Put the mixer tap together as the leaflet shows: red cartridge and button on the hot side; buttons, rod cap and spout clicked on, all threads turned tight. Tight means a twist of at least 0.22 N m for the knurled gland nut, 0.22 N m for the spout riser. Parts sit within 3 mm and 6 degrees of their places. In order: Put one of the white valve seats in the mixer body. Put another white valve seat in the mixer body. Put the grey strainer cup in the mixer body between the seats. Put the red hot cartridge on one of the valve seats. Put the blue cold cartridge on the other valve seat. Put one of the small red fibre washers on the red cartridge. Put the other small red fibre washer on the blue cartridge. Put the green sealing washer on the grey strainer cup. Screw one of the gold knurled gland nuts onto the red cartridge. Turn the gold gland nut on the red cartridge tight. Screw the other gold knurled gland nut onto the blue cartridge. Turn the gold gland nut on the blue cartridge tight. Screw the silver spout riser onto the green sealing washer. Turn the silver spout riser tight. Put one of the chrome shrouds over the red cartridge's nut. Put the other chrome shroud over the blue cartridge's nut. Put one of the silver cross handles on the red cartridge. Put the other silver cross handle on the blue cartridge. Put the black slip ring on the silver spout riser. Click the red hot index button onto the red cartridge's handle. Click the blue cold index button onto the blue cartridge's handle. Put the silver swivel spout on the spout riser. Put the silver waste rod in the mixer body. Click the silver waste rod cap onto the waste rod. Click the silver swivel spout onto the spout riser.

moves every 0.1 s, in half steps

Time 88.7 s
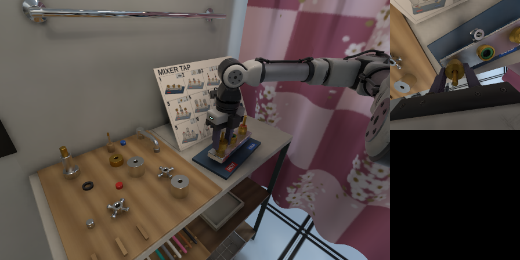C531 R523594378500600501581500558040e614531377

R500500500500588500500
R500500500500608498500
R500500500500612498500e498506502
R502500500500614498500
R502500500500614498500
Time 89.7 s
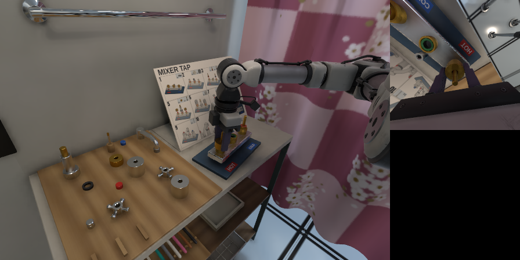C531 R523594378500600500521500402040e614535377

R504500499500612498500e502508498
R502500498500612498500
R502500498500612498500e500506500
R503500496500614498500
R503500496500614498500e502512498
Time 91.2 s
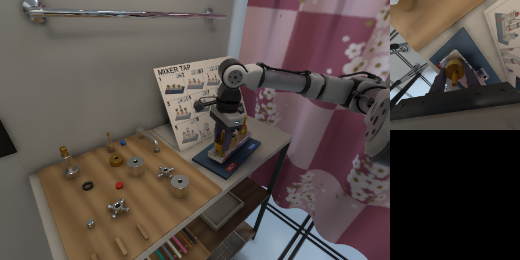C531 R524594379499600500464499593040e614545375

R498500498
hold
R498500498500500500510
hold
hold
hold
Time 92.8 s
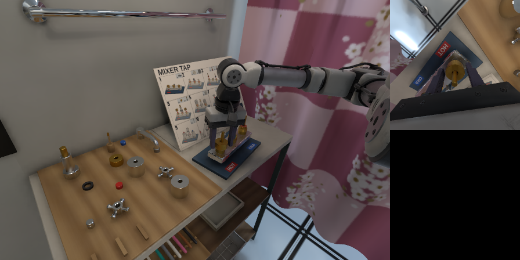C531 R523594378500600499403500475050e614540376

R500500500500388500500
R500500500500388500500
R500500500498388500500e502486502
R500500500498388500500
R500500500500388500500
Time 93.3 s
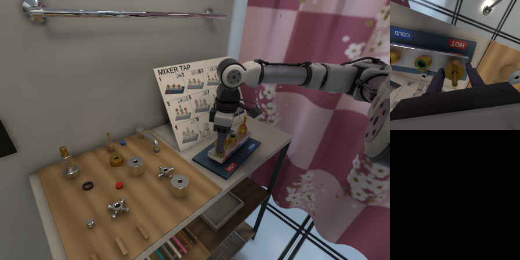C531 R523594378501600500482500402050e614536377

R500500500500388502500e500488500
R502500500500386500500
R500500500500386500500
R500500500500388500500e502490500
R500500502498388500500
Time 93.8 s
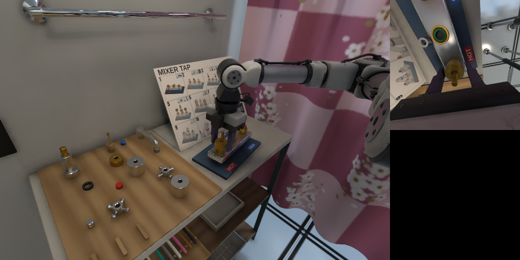C531 R523594378500600501576500434050e614533377

R500500500498388500500
R500500500500388502500e502492498
R500500500500396502500
R500500500500434500500
R500500500500474500500
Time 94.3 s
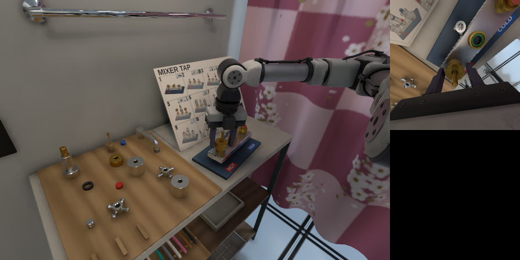C531 R523594378500600501598500518050e614531377

hold
hold
R500500500500502500460
R500500500500500500460
R500500500500500500460
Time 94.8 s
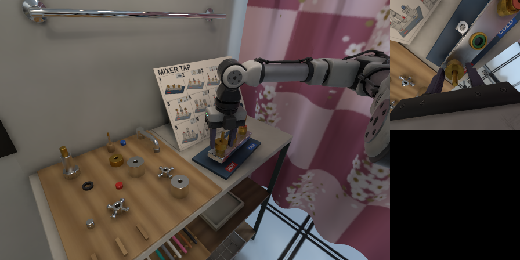C531 R523594378500600501598500520050e614532377

hold
hold
R500500500500500500460
R500500500500508500490
R500500500500546500490e500500500
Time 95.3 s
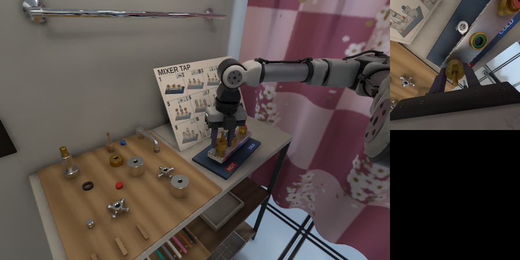C531 R523594378500600501598500518040e614532377

R502500500500588500490
R502500500500608498500e502506500
R502500500500612498500
R502500500500612498500e496504501
R502500498500614498500
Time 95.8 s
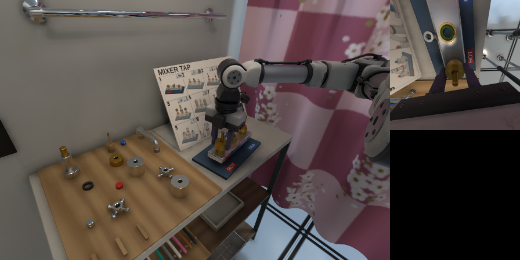C531 R523594378500600500574500433040e614534377

R502500498500614498500
R502500498500612498500e500508500
R502500498500612498500
R502500498500612498500e500506500
R502500498500614498500
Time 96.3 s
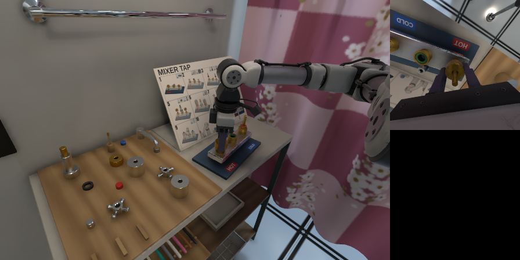C531 R523594379500600500479500402040e614536377

R502500498500614498500e498508500
R502500498500612498500
R503500496500612498500e502510498
R503500496500612498500
R503500496500612498500e502510498
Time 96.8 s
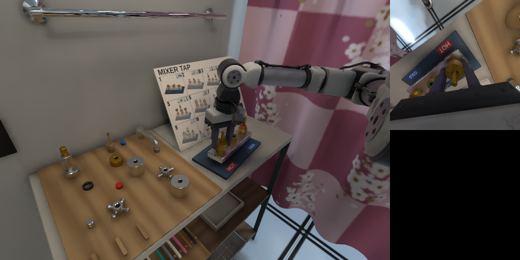C531 R523594379500600500405500468040e614539376

R501500496500614498500
R501500496500614498500
R500500498500612498500e498512500
R500500498500612500500
R500500498500612500500e498512498
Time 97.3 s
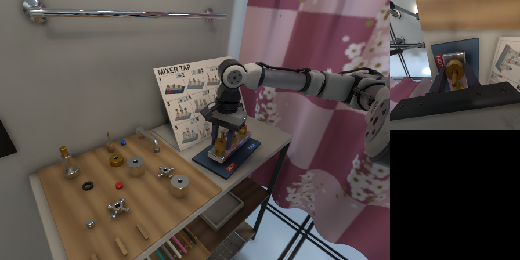C531 R523594379499600500425499566040e614543376

R500500498500606500500
R500500498500566500500
R500500498500524500500
hold
hold
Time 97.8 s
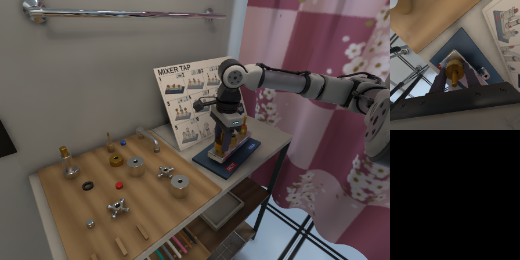C531 R523594379499600500466500594040e614545375

R500500498500500500510
hold
hold
hold
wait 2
R500500500500492500500
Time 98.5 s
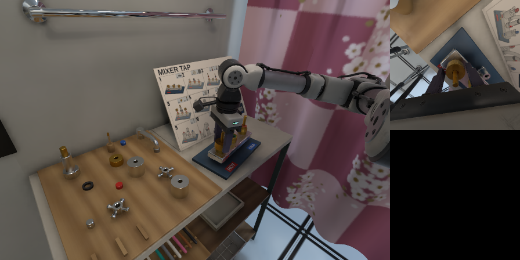C531 R523594378499600500466500594050e614546375

R500500500500454500500
R500500500500412500500e497482504
R500500500500392500500
R500500500498388500500
R500500500498386500500e499482504
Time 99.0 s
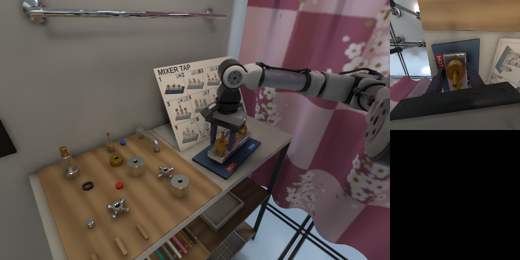C531 R523595378500600500412500547050e614543376

R500500500500386500500
R500498500500388502500
R500500500498388502500e498484502
R500500500498388500500
R500500500500388500500
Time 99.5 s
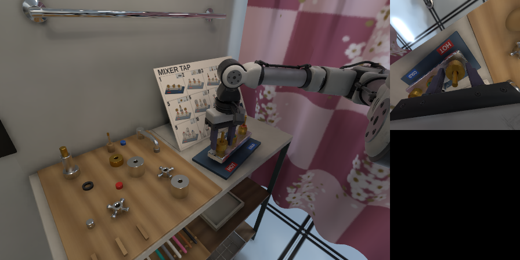C531 R523594378500600499415500447050e614538377

R500500500500388502500e502488500
R500500500500388502500
R500500500500388500500
R500500500500388500500e500486502
R500500500500386500500
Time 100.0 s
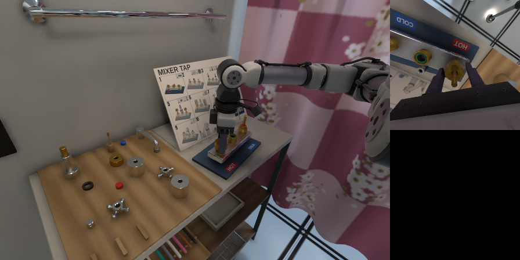C531 R523595378500600500502500400050e614535377

R500500500500386500500
R500500500500388500500e498486502
R500500502498388500500
R500500500498388500500
R500500500500388502500e502494498
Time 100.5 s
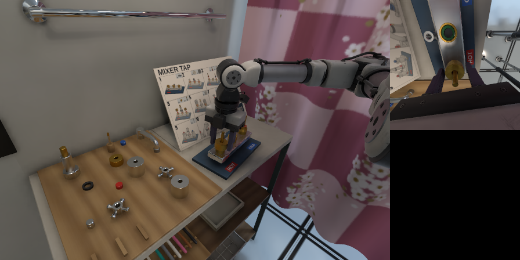C531 R523594378501600500587499451050e614533377

R500500500500388502500
R500500500500388500500
R500500500500388500500e500492500
R500500500500394500500
R500500500500432500500
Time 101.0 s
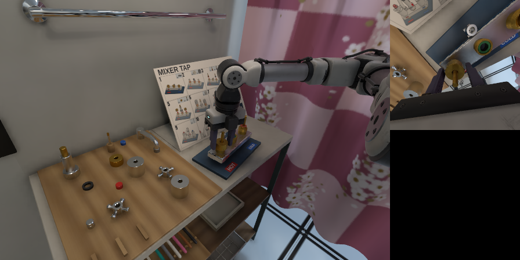C531 R523595378500600501588499548050e614531377

R500500500
hold
hold
R500500500500500500460
R500500500498500500460
R500500500498500500460
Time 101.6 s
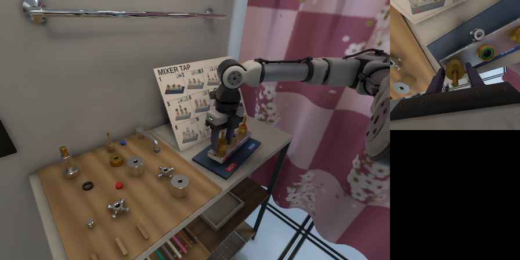C531 R523595378500600501582500558050e614531377

hold
R500500500500500500460
hold
R500500500502522500500e500496500
R500500500502564500500
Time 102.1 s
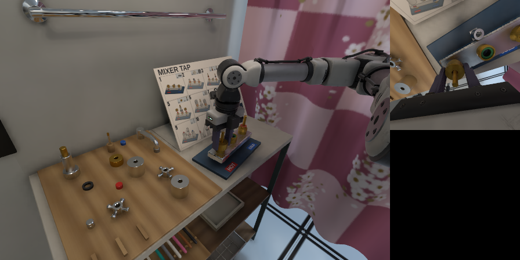C531 R523595378500600500585500553040e614531377

R500500500500592500500e500500500
R500500500500602500500
R500500500500602498500
R502500500500602498500
R502500500500604498500e500506500
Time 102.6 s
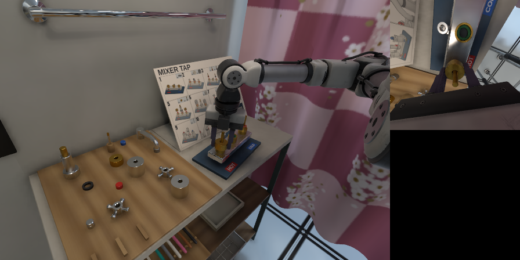C531 R523595378500600500594500466040e614533377

R502500500500604498500
R502500500500604498500
R502500500500602498500e500508500
R502500498500602498500
R502500498500604498500e500506500
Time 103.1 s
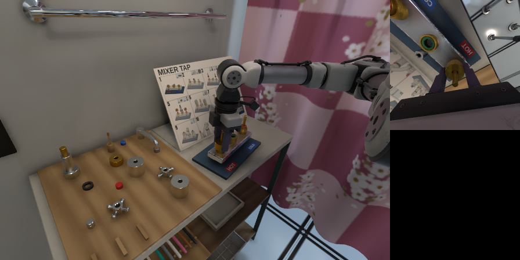C531 R523595378500600500527500404040e614535377

R502500498500604498500
R502500498500602498500e500506500
R502500498500602498500
R502500498500602498500
R502500498500604498500e502510498
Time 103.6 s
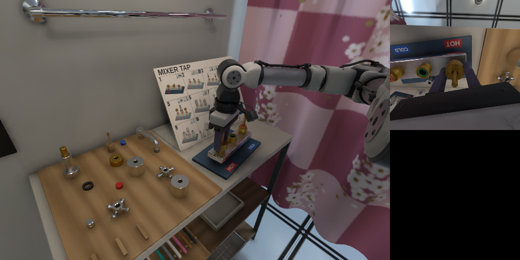C531 R523595379500600500438499422040e614538377

R503500496500604498500
R503500496500602498500e498504500
R503500496500602498500
R503500496500598498500
R501500496500590498500
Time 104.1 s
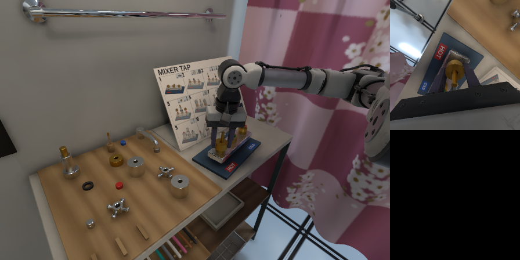C531 R523595379499600500400499504040e615541376

R501500496500574498500e500506500
R500500498498558498500
R502500500498540500500
R502500500500520500500
hold
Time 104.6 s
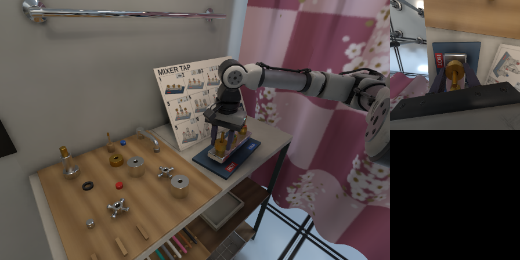C531 R523595378499600500412499547040e615543376

hold
R502500498500528498500
R502500498500554498500e500504500
R502500500500554498500
R502500500498542500500
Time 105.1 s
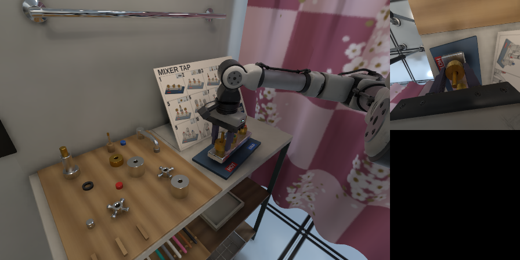C531 R523595378499600500427499569040e614543376

R502500498498526500500
hold
R502500500500504498500
hold
R502500500500502498515
hold
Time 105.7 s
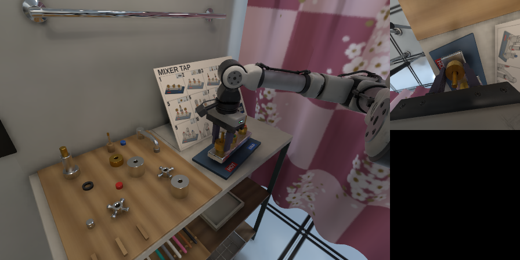C531 R523595378499600500435499576040e614544376

hold
hold
hold
hold
R500496500
R500478500
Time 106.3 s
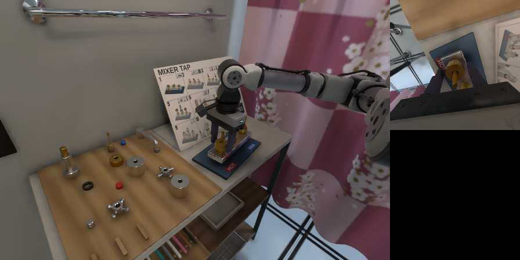C531 R523594378500600500436500577055e614544376

R500456500
R500436500e497462508
R494428499500498500500e494436511
R462446497500482500500e465430524
R426474494498462500500
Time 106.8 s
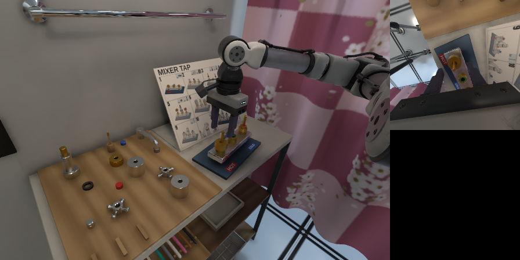C531 R520580378499600500432499573055e611532379

R406498493498444500500e403486539
R402512492500430500500e402498535
R408518491500424502500
R412518492500422502500
R416516493500422502500e414504513
